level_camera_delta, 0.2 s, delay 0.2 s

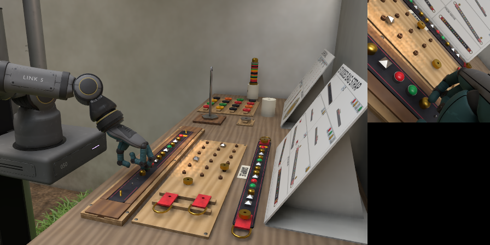R -112 331 721, 0 100 0, 95 0 -32, 16, tips 14 19 91, 14 58 91, 5 37 59. Base. Camera 1140, 0 28 96, 100 -1 0

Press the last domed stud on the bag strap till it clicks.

R500513500500500500500t500500500i500501500m500500503 B500500500
